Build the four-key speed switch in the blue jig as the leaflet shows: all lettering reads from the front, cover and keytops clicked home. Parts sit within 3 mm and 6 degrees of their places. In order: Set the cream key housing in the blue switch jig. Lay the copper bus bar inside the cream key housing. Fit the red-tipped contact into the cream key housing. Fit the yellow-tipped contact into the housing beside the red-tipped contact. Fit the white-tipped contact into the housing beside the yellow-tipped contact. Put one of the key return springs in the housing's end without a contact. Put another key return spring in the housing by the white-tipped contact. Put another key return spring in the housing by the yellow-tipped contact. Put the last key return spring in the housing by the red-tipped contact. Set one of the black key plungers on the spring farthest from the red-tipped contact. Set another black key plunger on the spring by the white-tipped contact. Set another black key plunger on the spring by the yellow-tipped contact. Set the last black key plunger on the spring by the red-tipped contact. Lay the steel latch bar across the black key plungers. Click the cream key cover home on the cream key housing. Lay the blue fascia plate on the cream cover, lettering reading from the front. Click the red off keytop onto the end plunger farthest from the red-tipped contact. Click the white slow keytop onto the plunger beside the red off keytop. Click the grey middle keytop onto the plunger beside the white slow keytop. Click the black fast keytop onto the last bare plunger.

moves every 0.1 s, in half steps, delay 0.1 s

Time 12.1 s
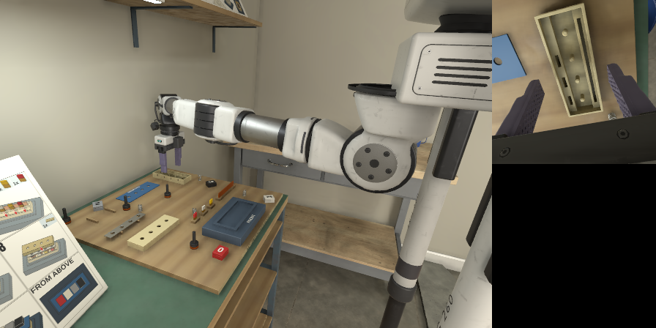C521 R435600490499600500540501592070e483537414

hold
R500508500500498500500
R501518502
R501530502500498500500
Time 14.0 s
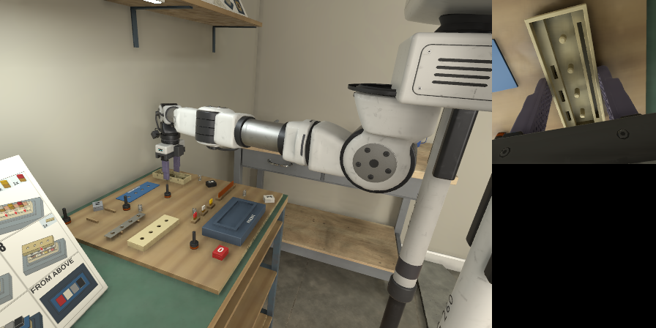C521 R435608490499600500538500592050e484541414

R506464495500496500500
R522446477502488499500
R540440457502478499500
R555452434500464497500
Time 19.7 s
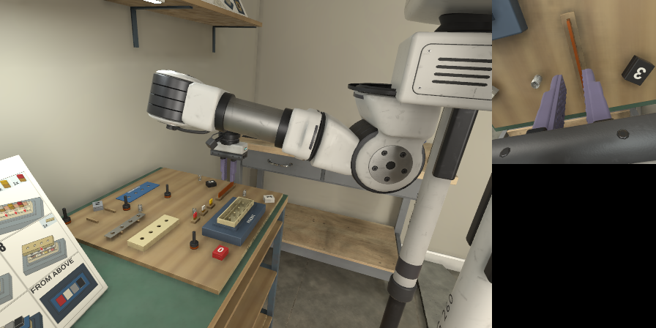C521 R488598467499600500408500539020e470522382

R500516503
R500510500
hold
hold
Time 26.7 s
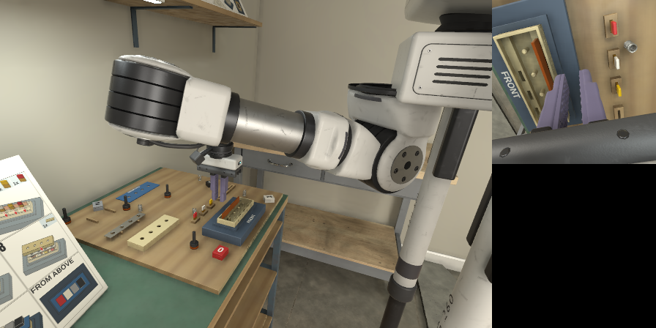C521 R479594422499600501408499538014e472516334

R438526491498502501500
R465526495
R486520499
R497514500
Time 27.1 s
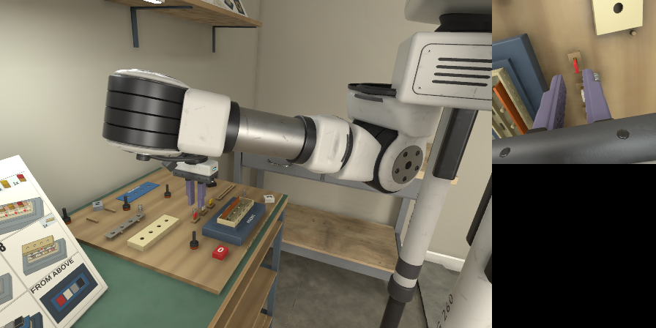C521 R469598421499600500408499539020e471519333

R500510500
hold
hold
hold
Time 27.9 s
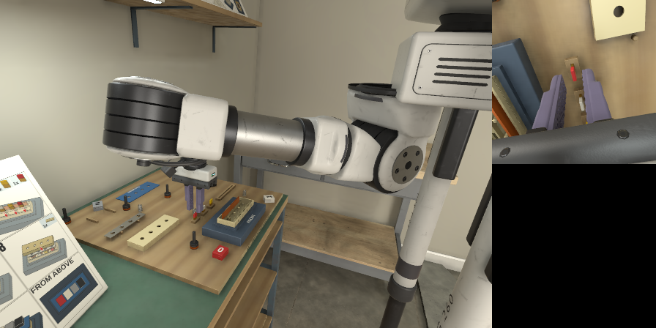C521 R468602421499600500408499539020e471521334

R500520500
R500512500
hold
R500502500
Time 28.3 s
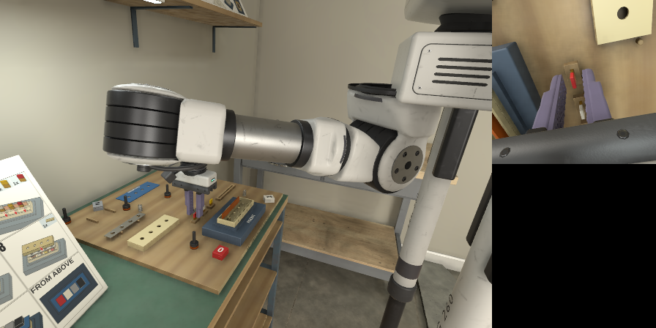C521 R468605421499600500408499539020e471522334

hold
R500500500500500500480
R500502500
hold
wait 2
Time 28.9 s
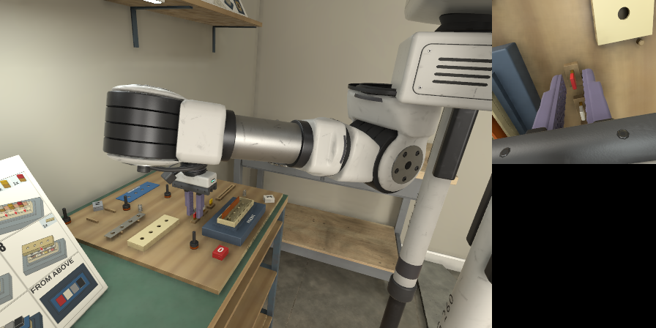C521 R468605421499600500408499539010e471523334

hold
hold
hold
R500484500
R503466500
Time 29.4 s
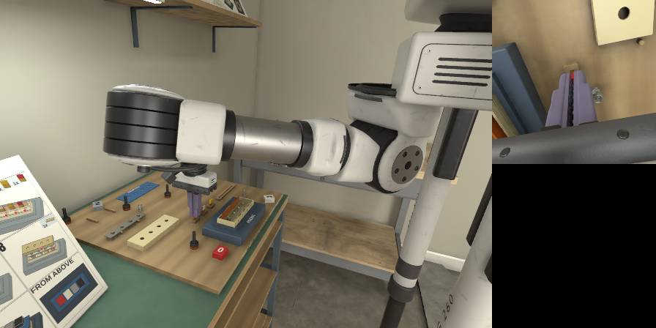C521 R468605421499600500408499539003e471522334

R517444504
R536432509
R561436515500498500500
R583452520
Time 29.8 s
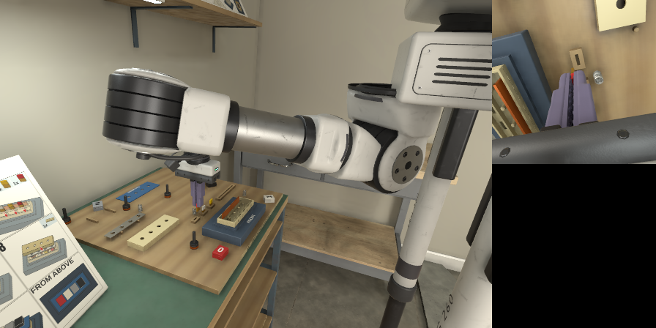C521 R473593422499600500408499539003e472515335

R597470521
R601480523
R601486523
R596494522
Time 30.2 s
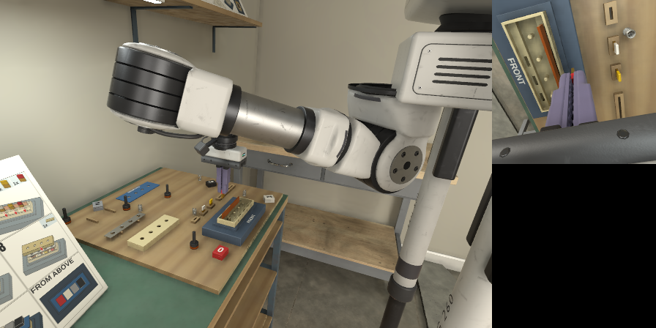C521 R492588427498600500408498538003e471510343

R571514517
R542534510
R518538503
R506528501
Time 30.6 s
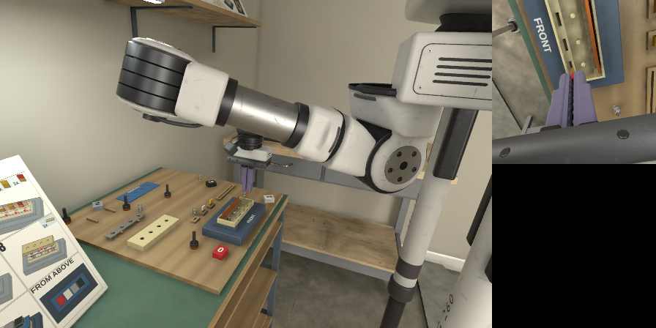C521 R505590430499600500408499538003e470511350

R500516500
R500510500
hold
hold
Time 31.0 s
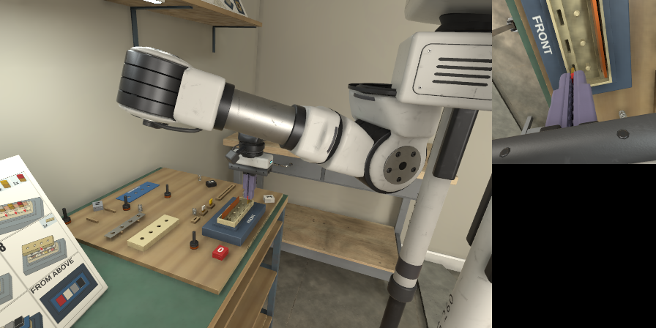C521 R505595430499600501408499538003e469513351

hold
R500502500500498500500
R498506501
R498510501
R499512498
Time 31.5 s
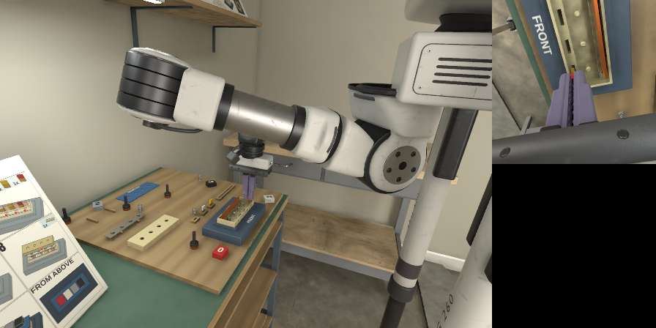C521 R505595430499600501407499537003e469513351

R499514498500494500500
R500514500500488500500
R500508500500490500500
R500504500
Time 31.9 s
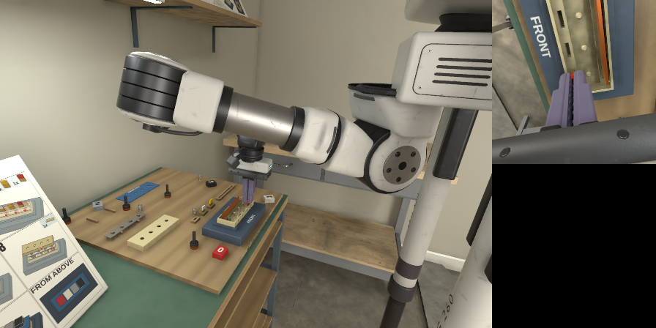C521 R505598430499600501405499533003e469514352

hold
hold
R500500500500500500511
hold
hold
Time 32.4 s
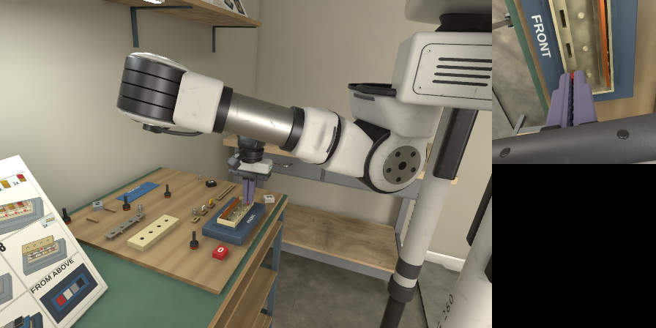C521 R505598430499600501405499532004e469514352

hold
hold
hold
R498484501
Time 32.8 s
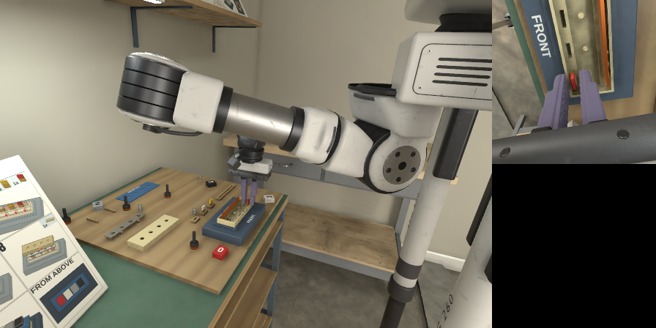C521 R505598430499600501405499532014e469514352

R489470506
R460470517500502500500
R427482531500504500507
R405496542500508500500
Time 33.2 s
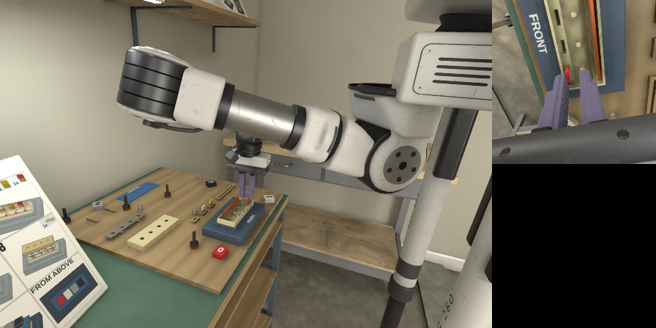C521 R500593432499600500406499533014e469513351

R399506544500508500500
R408518539500508500500
R427524531500506500500
R456528518
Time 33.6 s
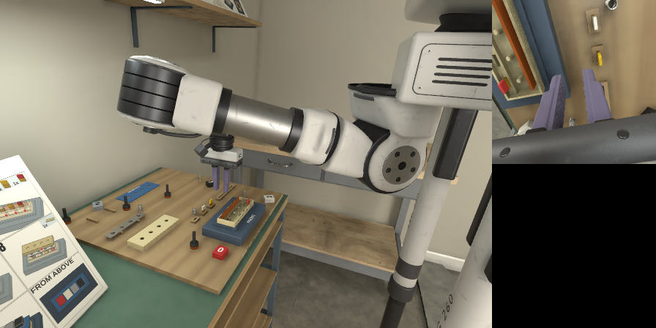C521 R481595440500600500407500538021e468517354

R481526508
R495518504
R498510501
R500504500
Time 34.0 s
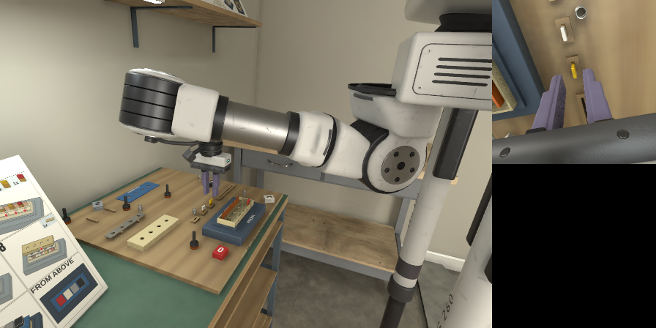C521 R477599442500600500408500539021e467520355

hold
hold
hold
R500506500
R500512500500502500500
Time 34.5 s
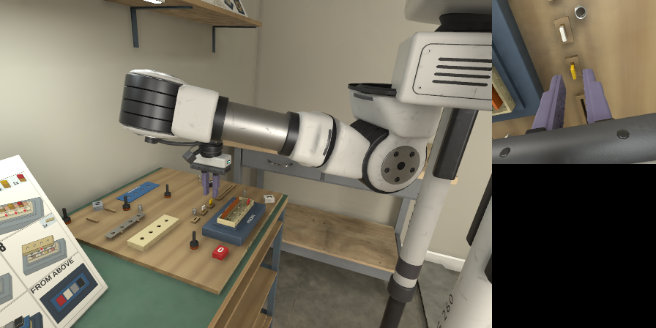C521 R477600442500600500408499538021e467520355

R500520500
R500524500
R500520500
R500512500
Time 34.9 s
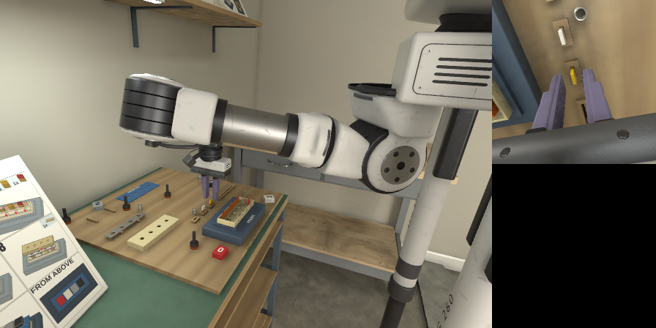C521 R477604442500600500408500539021e467522356

R500506500
hold
hold
R500500500500500500479
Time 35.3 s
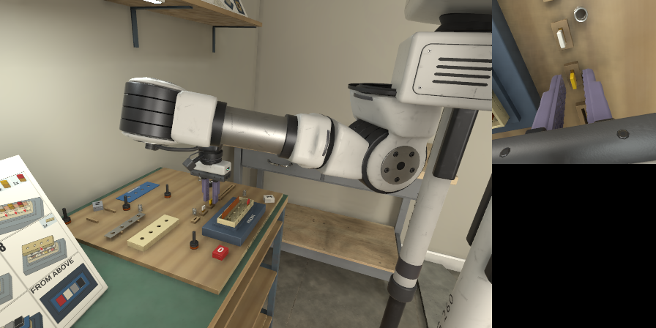C521 R477605442500600500408499539021e467522356

hold
hold
hold
hold
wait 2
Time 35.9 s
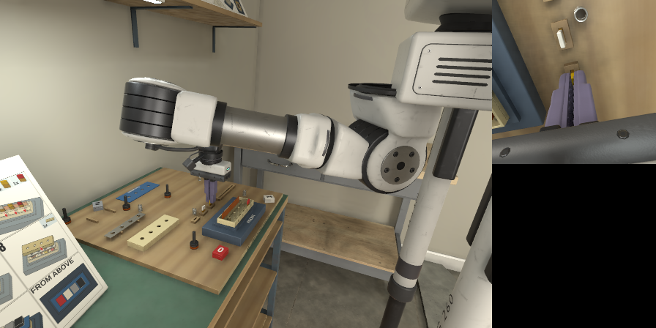C521 R477605442500600500408499539003e467522356

hold
R500482500
R502460499
R512432490
R528418480500498500500
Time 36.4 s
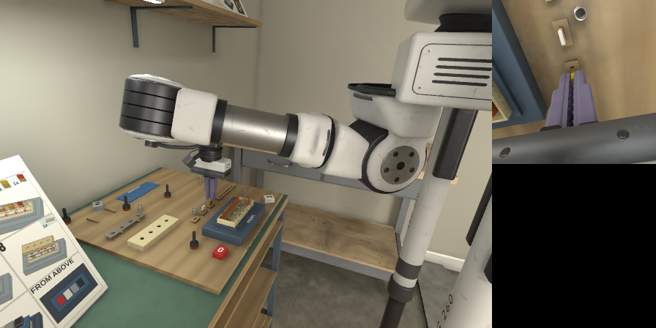C521 R477600441500600500408499539003e468518354

R552426460
R574446445500498500500e515466452
R588466433
R589482432499498498500
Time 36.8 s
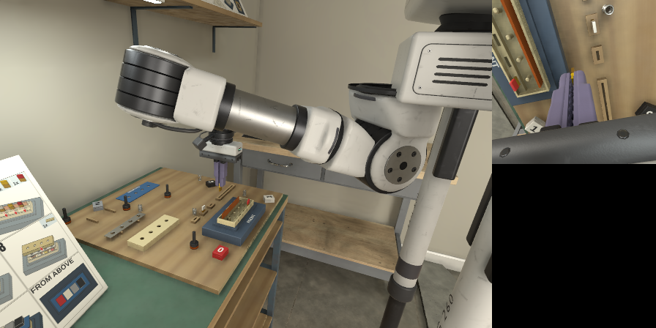C521 R489586433499600501408498538003e471510345

R572512446499498498500
R549540462
R526548481
R509538492
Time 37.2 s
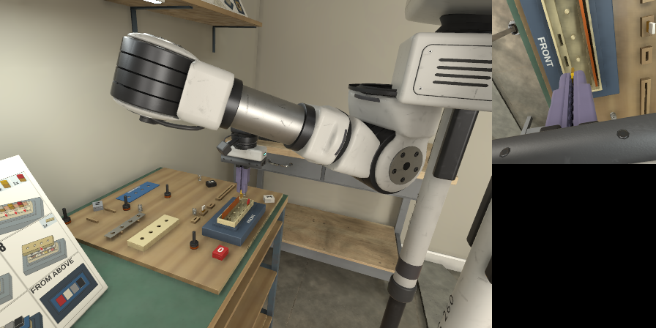C521 R502590423499600500407499537003e472511342

R502522499
R500512500
hold
hold
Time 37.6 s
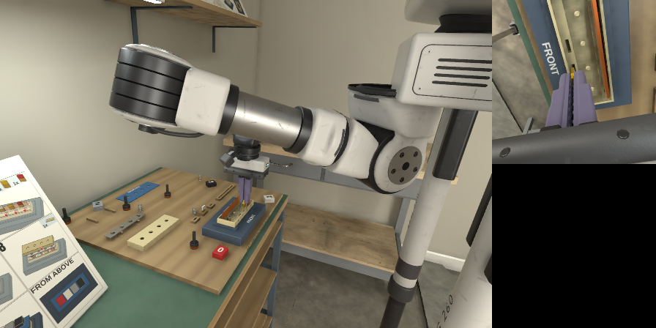C521 R502594423499600500407499537003e471512342

hold
R501504502
R500508503
R498512501
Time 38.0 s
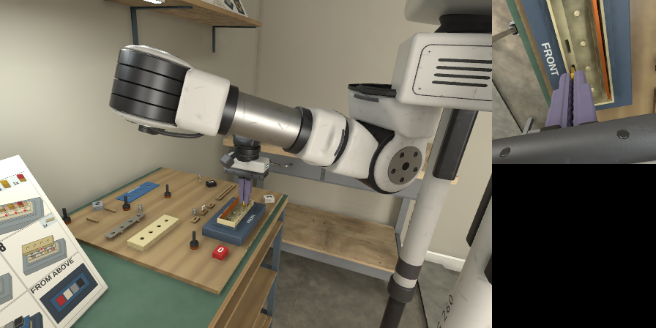C521 R502595423499600500407499537003e471513343

R500512500500498500500
R502514499500494500500
R500514500500488500500
R500510500500490500500
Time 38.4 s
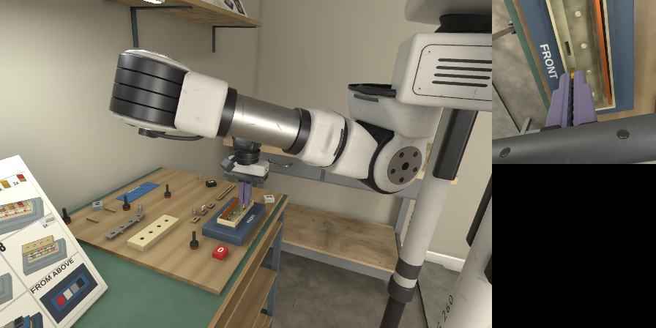C521 R502598423499600500406499533003e470514343

hold
hold
hold
R500502500500500500511
hold
